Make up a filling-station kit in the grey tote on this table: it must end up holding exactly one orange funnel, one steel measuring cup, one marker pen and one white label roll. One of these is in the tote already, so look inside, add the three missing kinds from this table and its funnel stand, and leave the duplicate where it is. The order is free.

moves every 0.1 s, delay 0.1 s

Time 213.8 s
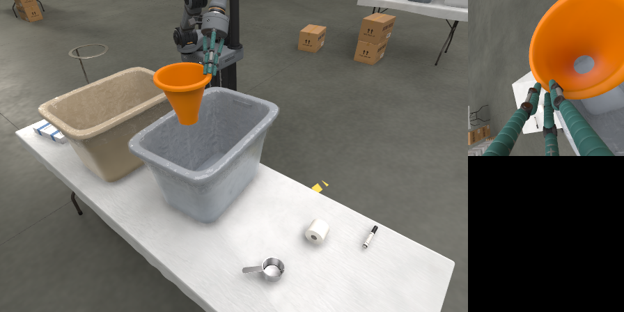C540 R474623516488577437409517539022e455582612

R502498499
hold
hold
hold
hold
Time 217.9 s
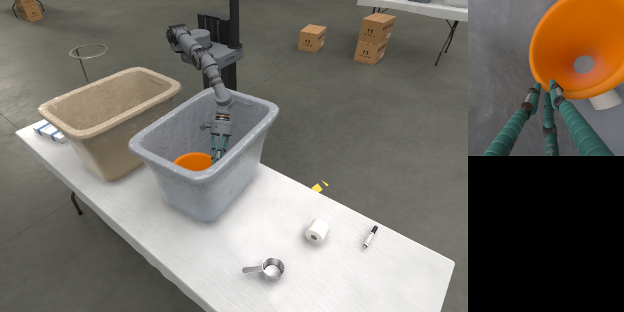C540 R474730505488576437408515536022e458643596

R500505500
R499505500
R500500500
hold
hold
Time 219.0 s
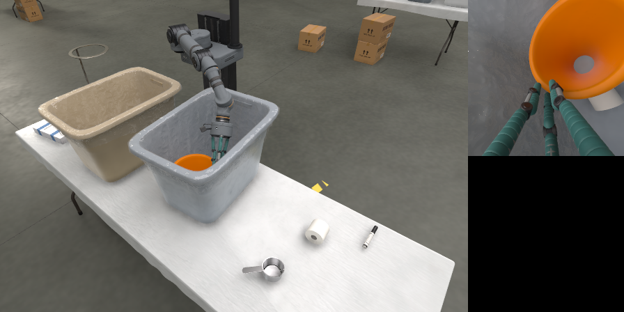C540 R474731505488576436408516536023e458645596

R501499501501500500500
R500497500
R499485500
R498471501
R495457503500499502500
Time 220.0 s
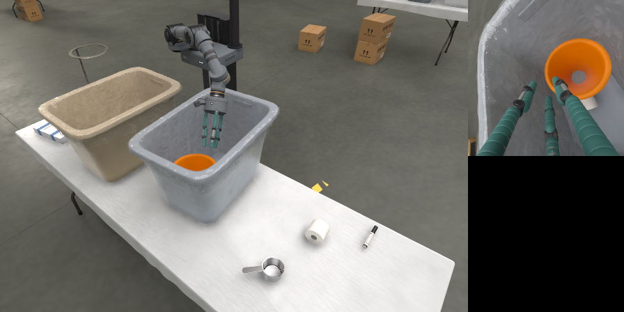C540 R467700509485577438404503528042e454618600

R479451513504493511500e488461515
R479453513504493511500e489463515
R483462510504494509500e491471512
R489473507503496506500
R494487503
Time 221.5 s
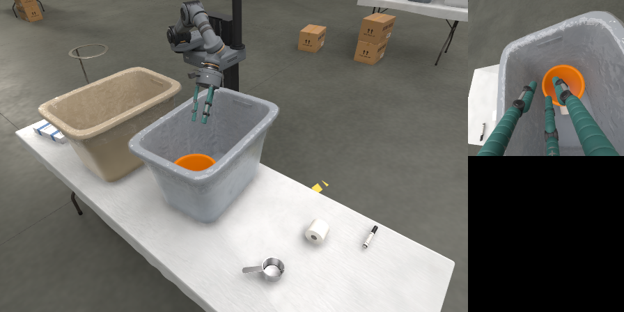C540 R461673512478578441402483514042e451595605

B500534501
B500539500
B500543500
B500547501
B500551501
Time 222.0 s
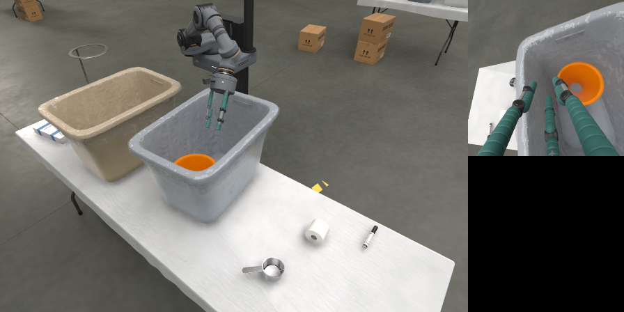C540 R477673499478578441402483514042e466595592

B500555501
B501558501
B501562501
B500565501
B500567500
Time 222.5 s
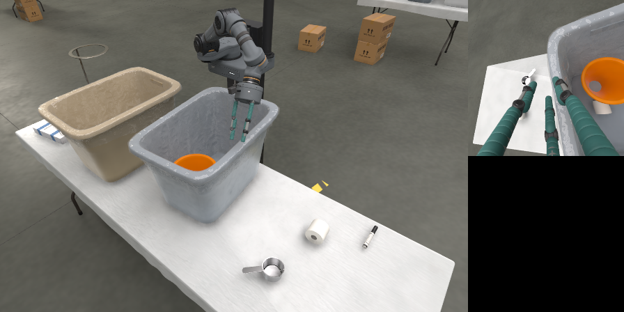C540 R503674479478578441402483514042e490595573

B501568500
B501571501
B500573501
B501574501
B501573501
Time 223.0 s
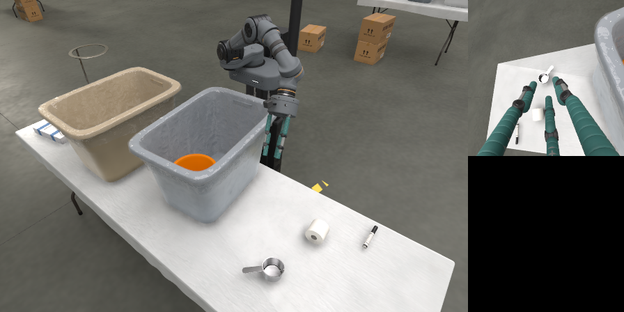C540 R533674454479578441402483513042e520595549

B501573501
B501573501
B501573501
B501572501
B501571501
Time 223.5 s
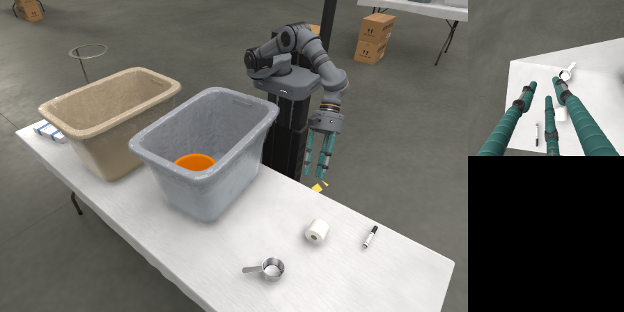C540 R565673429479578441402483513042e551595523

B501569501
B501566501
B501563501
B501561501
B501558501
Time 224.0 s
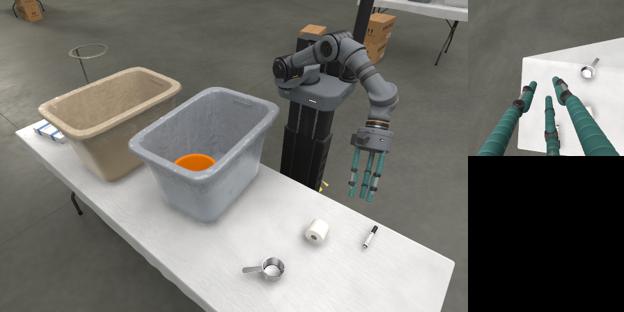C540 R594674406479578441402483513042e581595500

B501555500
B501550500
B501546501
B501542501
B501538500
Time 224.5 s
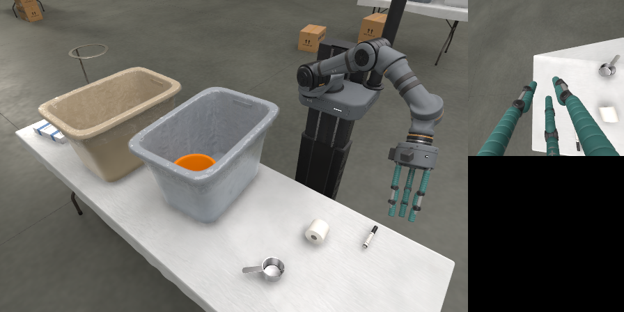C540 R616674388479578441402483512042e603595481

B501533500
B500527501
B500522501
B501517500
B501512500
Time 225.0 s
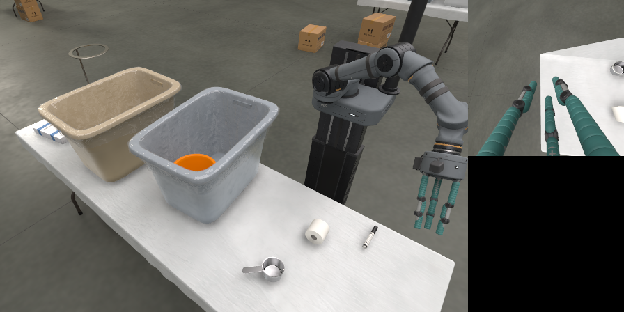C540 R629674378479578441402483512042e617595470

B500506500
hold
hold
hold
hold
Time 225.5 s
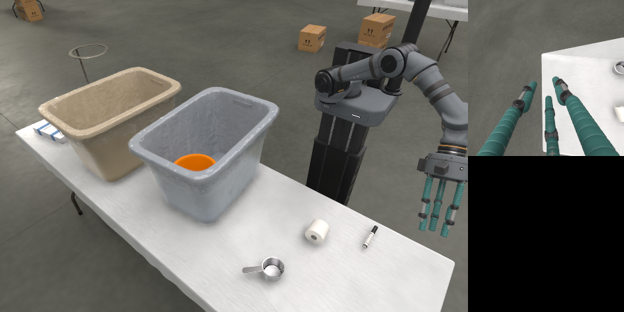C540 R630673377479578441402483512042e619595468

hold
hold
hold
hold
hold
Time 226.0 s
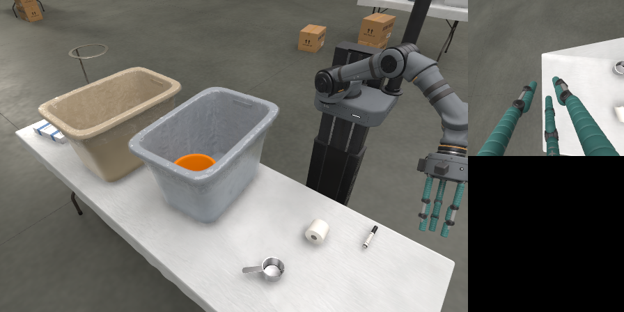C540 R630674377479578441402483512042e619595468

hold
R490509504502500502505
R478518508504500504513
R467527511506500505500
R460532513507500506515
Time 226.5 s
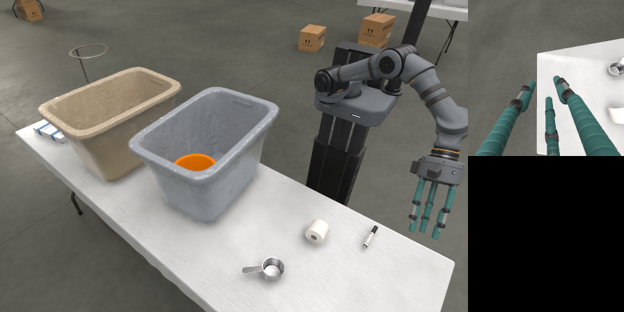C540 R624679379476579444403479511051e618596468

R458534515507500507500
R459534515508501508510
R460534515508501508500
R460534514507500507512
R459535514507497507500
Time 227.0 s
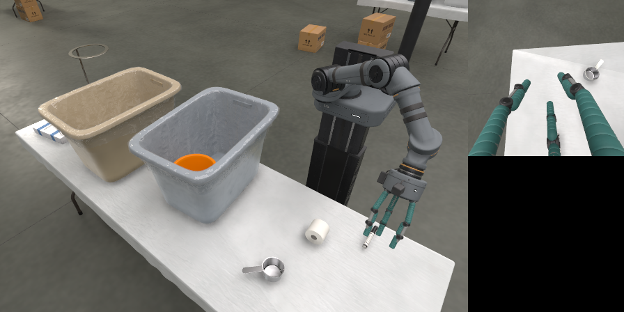C540 R602698387465582456407464508071e611601464

R459535514507494507512
R461535513507492507500e481522496
R462535513507490508512
R461535513507489508500
R461536512507489507512
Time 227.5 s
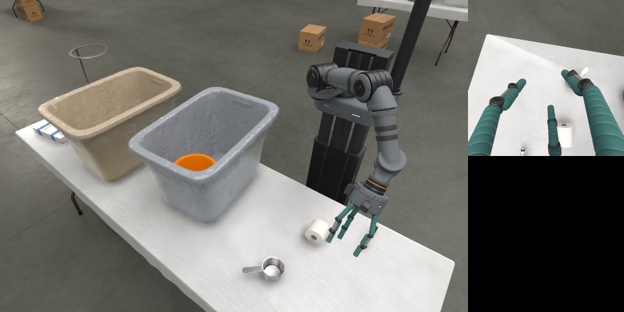C540 R580717394458583462413451489092e602612461

R460536512507490507500
R460535512507490507513
R460533512506491506500
R459532511504492505512
R457532511503492504500
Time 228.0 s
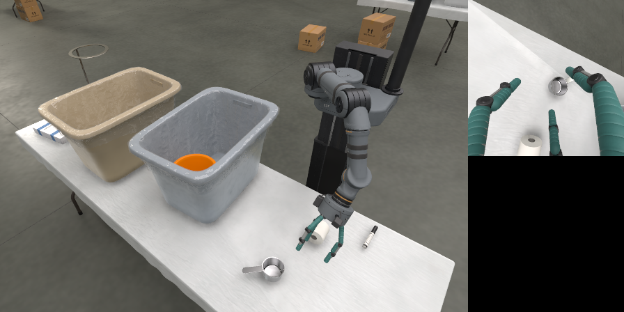C540 R558736401455582465424444467110e590625460

R457531511503492504512
R458531511503492504500
R460529511503492504508
R467523508503494503500
R476516505502496502500
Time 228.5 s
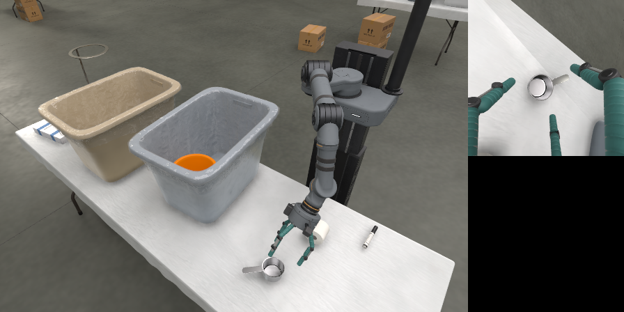C540 R536753407454581464434442452128e574642464

R489508502
R497502500499499501500
R500499500
hold
R499501499
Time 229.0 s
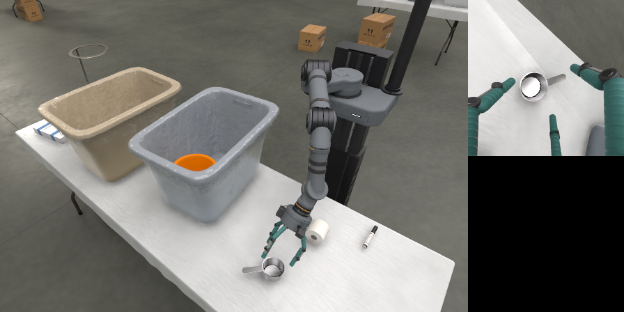C540 R531756408454581463437441450128e569646465

R496512495
R493523490
R491528489
R490528488
R490524490
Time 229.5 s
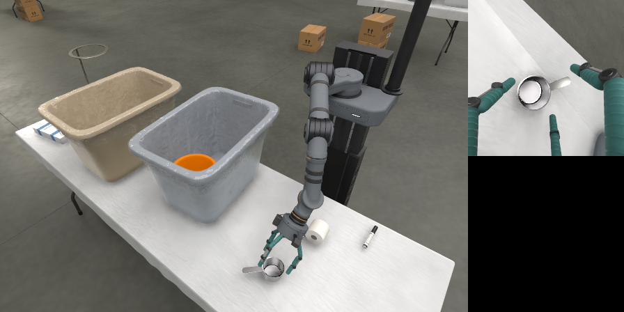C540 R528766404454581464437441450128e568655463

R491519492500500500460
R495512496500500500460
R498505499499500500460
R499501500499500500460
R500501500500500500460
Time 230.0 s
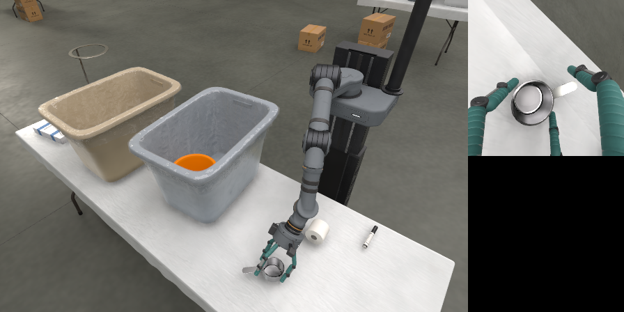C540 R525773402454581463437441450113e568665461

R500502499500500500466
hold
R501502500
hold
hold
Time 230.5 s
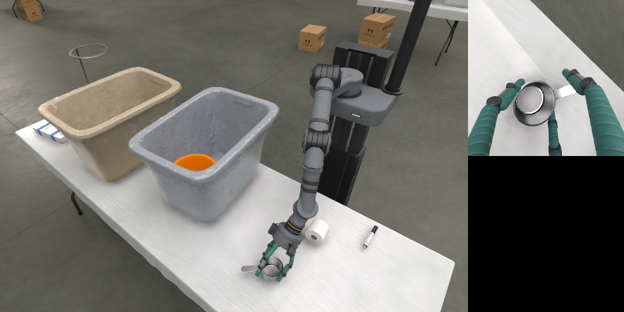C540 R524774402454581463436441450094e568666461

R500499500
R500487500
R500471500
R499457505e493456503
R499451509e494449507
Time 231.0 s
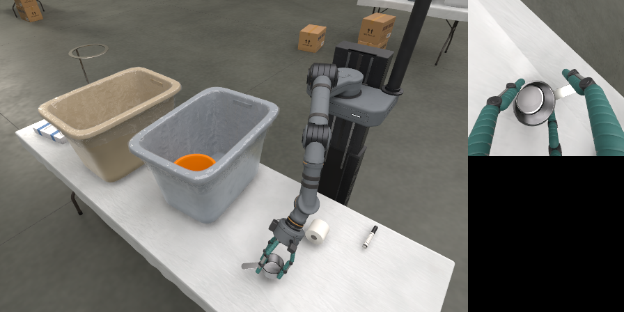C540 R525765402454581463437441450094e567660461

R499457510
R499469507
R500486505
hold
hold
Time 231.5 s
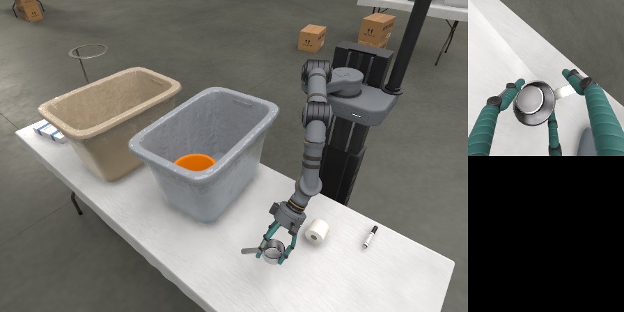C540 R524749405454581463437441450094e565640465

hold
R500499500
hold
hold
R500499500
hold
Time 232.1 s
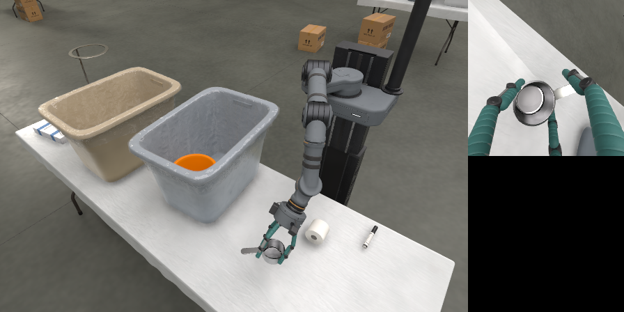C540 R524749405454581463436441450094e565640464

hold
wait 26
R500487504500502500500
R500472508499505500500
R499460513499509500500
R499453516499511500500
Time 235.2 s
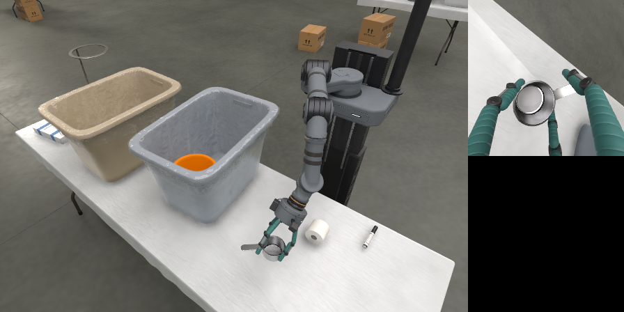C540 R524743407453580464435441453094e565634465

R498450518499512501500e508454509
R497450520499512501500e507455511
R496451523499513501500e506457514
R496451524499514500500
R495454527499514501500
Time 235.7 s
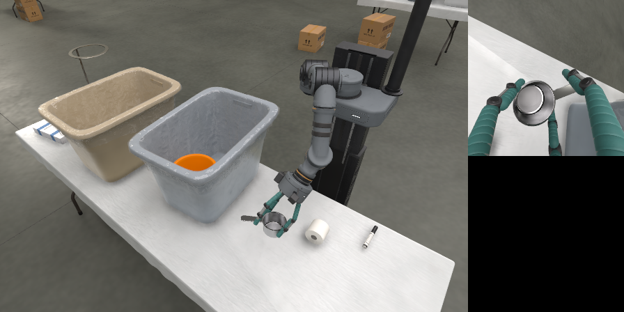C540 R523716417445579472427438470094e568610472

R494454527498515502500
R494455528498515502500
R493456531498515501500
R491457534498516501500
R490460536498516501500
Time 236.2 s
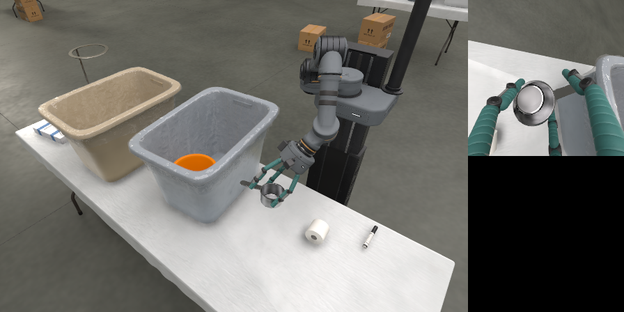C540 R520692432438577483423436493094e571590482

R489464539498516502500
R487467542499516502500e499482528
R486472545500514501500
R485478547500511500500
R483484549501509500500
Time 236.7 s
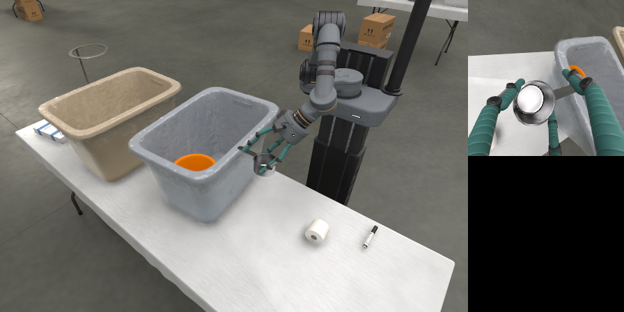C540 R514673454434575498426435516094e570578498

R481489551502507499500
R481494551502506499500
R481498551502507499500
R481500551502507499500
R481500550502506499500
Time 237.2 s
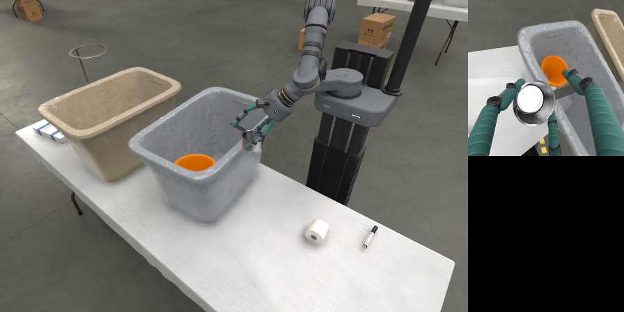C540 R504667481435576508428435525094e566571516

R481500550501506500500
R482500550501506500500
R482500550501506499500
R482500550501506499500
R481500550502506499500
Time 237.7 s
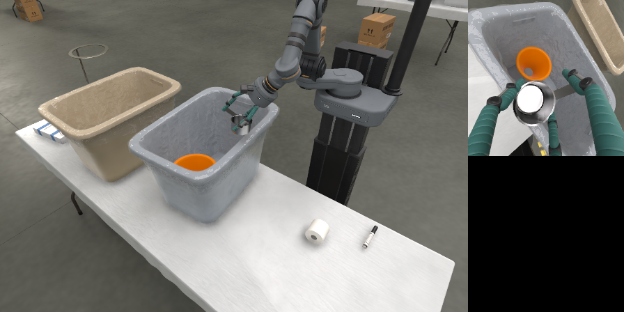C540 R494668509438576517430436531094e562569531

R481500550502505499500
R481500550501505500500
R483500548501506500500
R487499539501505500500
R490499526501503500500
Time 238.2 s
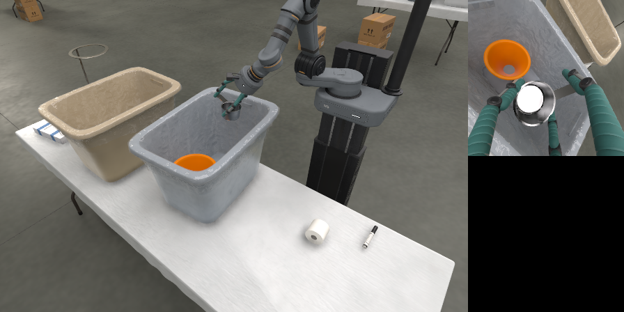C540 R484668536441577525432436537094e558568544

R495499513
hold
hold
hold
hold
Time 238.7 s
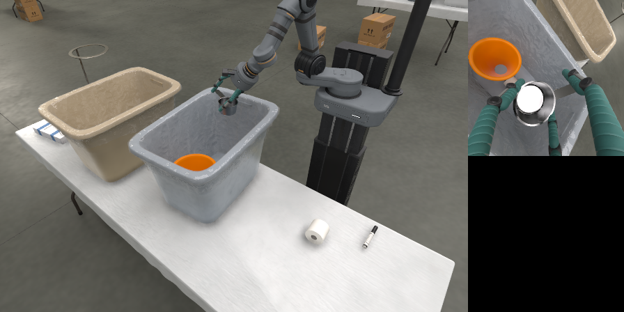C540 R482668543442577527433436538094e557568547

hold
R500501500
hold
hold
R500500500
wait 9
R498512504500500499500
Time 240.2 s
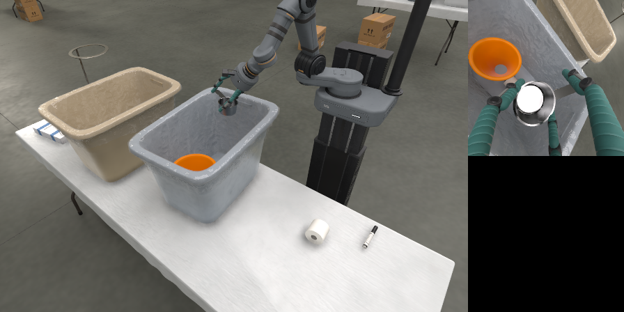C540 R482668543442577527433436538094e557568547

R496526509499499498500e482511501
R494539513499498497500e475517502
R494546516499498496500e471522501
R494549517498498495500e470528505
R494550516498497495500e472529508
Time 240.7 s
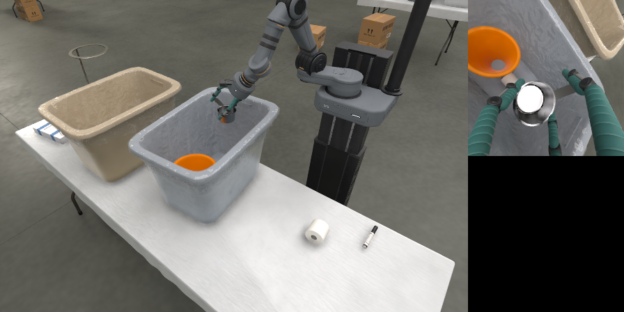C540 R479684549445579526430439537093e547575546

R495550516498497496500
R494550516498497496500
R494550516499497496500
R494550515499497496500
R495550513498498496500
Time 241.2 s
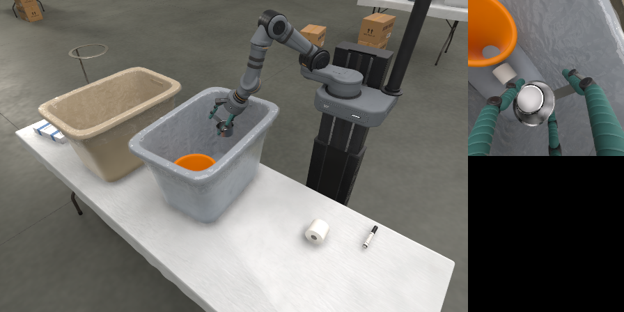C540 R476711557451584522423446535093e531594550

R496550512498498496500
R497551510499498497500
R497551507
R498552504e495551505
R499552502
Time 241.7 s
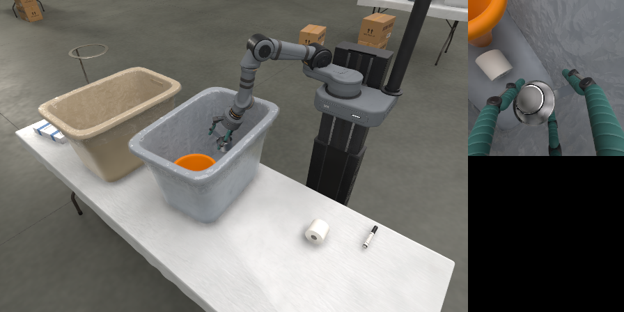C540 R473739563456588520419452534093e522618554

R500551501
R500549500
R500540499
R500528499
R500513500
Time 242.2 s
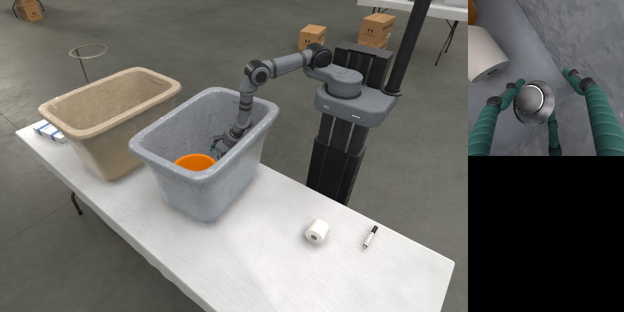C540 R473766564456588520419452534093e520644554

hold
hold
R500500499
hold
hold
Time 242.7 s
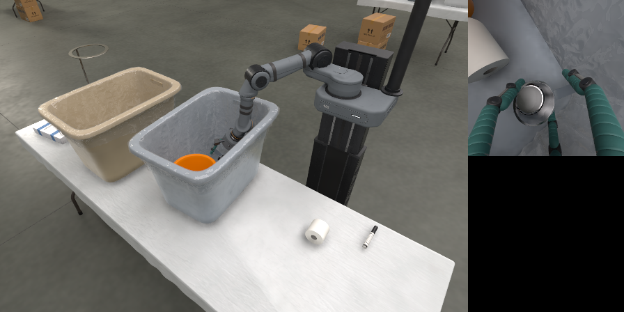C540 R473770564456587519419452534093e520648554

R500501500
R500503500
R500504500
R500505500
R500505500
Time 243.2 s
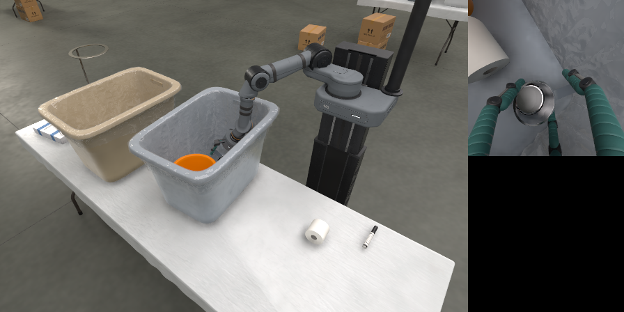C540 R473771564456587519419452534093e520649554

R500505500
R500504500
R500500500
hold
hold
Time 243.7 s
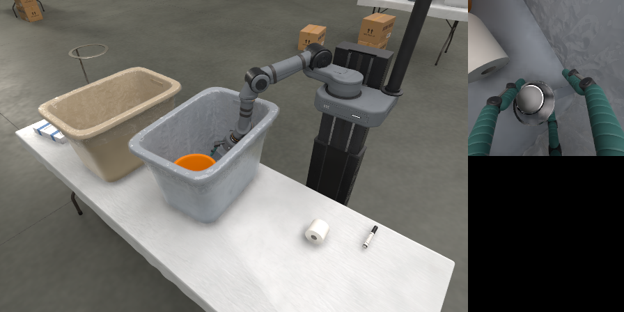C540 R473772564455587519419451534093e520651554

hold
hold
hold
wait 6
R501499500500500500521
hold
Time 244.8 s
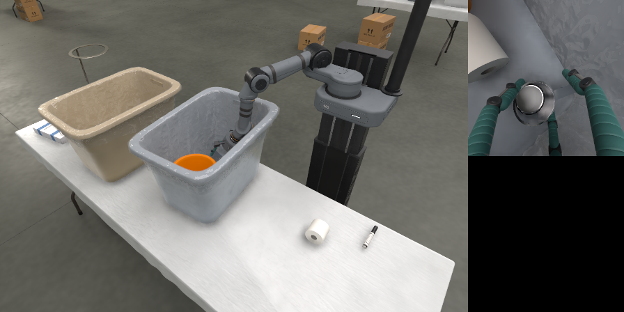C540 R473773564456587519419452534093e520651554

R500499500
R500497500
R500486500
R500472500
R500459500
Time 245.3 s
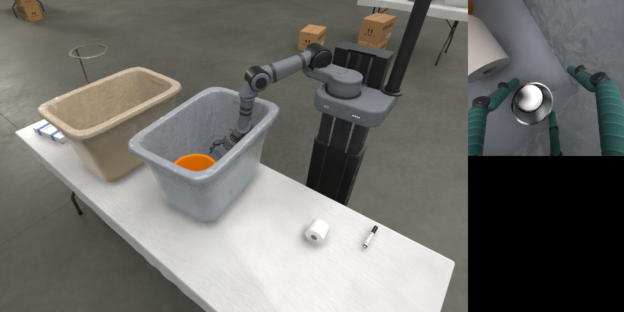C540 R473770564455587519419451534115e520648554

R500451500
R500447499
R500447498
R501448495
R502448492500501500500
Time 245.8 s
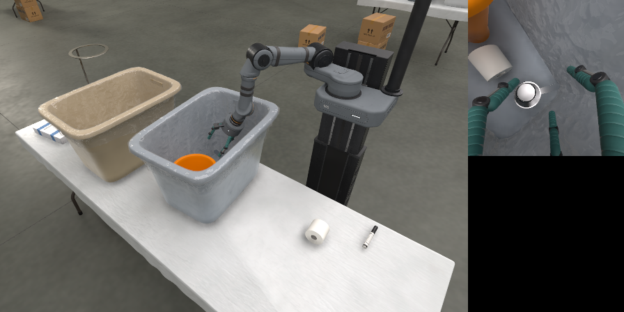C540 R473743563455587519419451534115e522622555

R504448488501502502500
R505449485501504503500
R506451482502504503500
R506452479502504503500
R507453478501505504500
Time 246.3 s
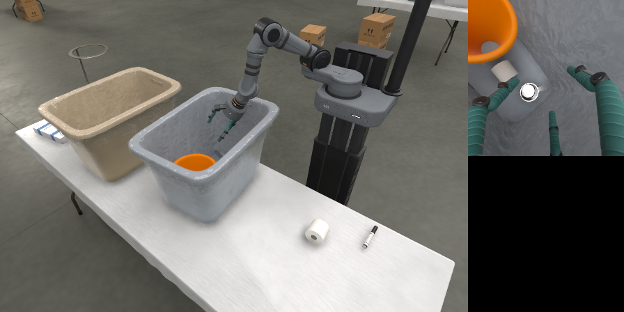C540 R476715556452585521423448536115e530597549

R507453477501505504500
R507452477502504504500
R507452477502504504500
R508454477502505504500e529476490
R508456478502505503500
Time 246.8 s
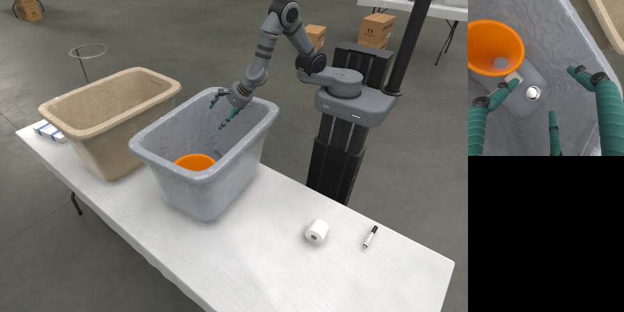C540 R479689544447581525430441541115e543578541

R506464482501503502500
R504475487501502502500
R502487493
R500496498
hold
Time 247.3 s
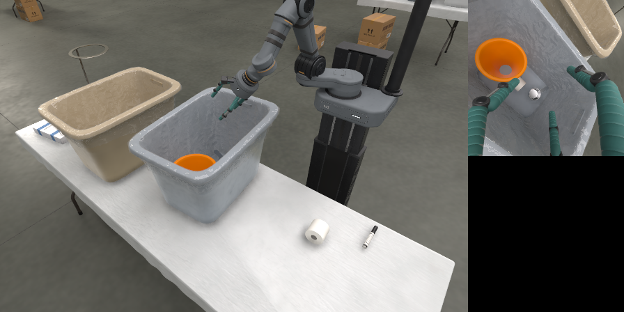C540 R482672536445578529435438543115e554571539

hold
R507500488500499500500
R516499475499497500496
R524499463499495501500
R528499457499494501494
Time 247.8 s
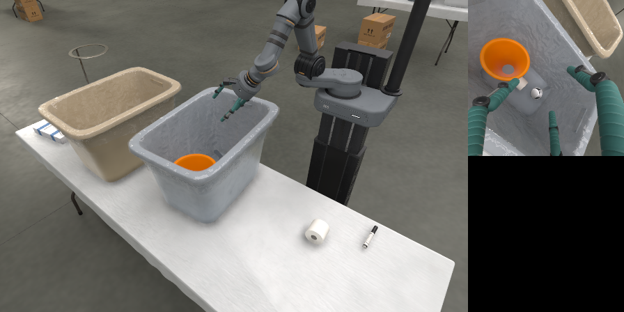C540 R485672531444578528434438542115e555570537

R529499455500494500500
R529499455500494500500
R529500454499494500500
R529500454499494500496
R530500455499494500500
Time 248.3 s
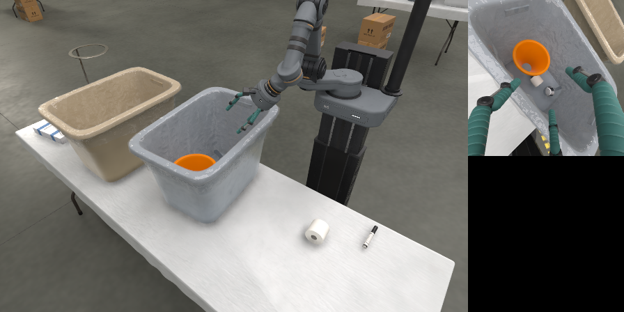C540 R501671506440577520431437536109e563569525

R531500456499494500497
R533502457499494500500
R535504459499493500500
R537507461499493500500
R539509464499493500495
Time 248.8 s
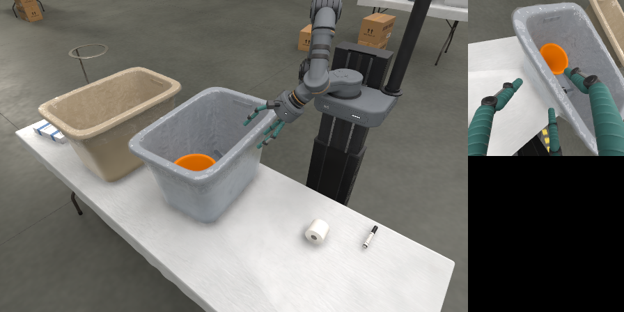C540 R519672482437577511428437528102e572571512

R541511467499491500500e520507480
R543512470500489500496
R544515474501487499500
R545517476501486498500
R547519480501486498500
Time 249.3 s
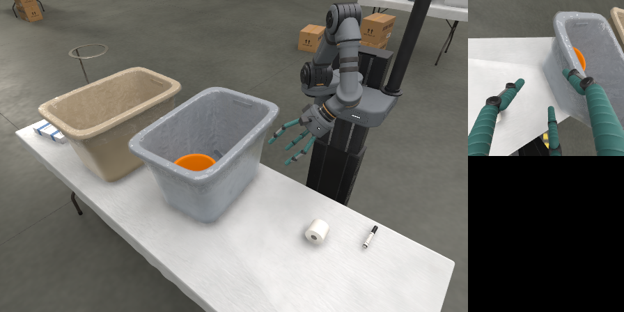C540 R541678465436577500424437515095e584574499

R547521483501487498496
R547522486501487498500
R547522488502487498497
R548523490502487498500
R548524490501487498500
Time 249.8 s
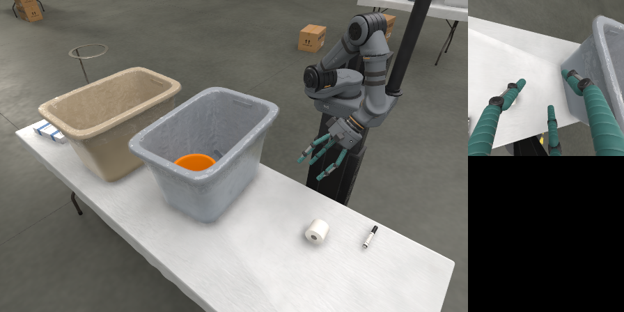C540 R567690455439578486422438493089e601580490

R548524490501487498500
R547525491501487499496
R546527491502487499500
R544530491502487498497e529524498
R543533492501487498500
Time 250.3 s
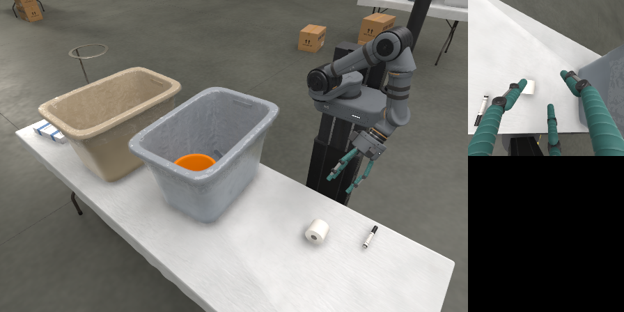C540 R593704450445579474425439473085e621590485

R540534494501487498500
R539537495502486498497
R537540495502487498495
R534542496502489498500
R531543498502489498500
